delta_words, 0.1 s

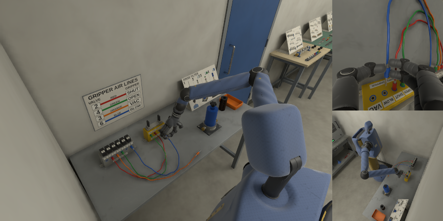R -13 1029 931, -37 89 -27, -70 -46 -55, 4, tips 0 -15 158, 15 10 160, -15 14 160. Base. Camera 1098, -1 64 77, 100 1 0

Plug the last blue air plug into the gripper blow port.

R left 13 down 12 away 15 tipnear 2 ccw 2 tipleft 2 close 4t500515491i500486492m500487493 B500500500
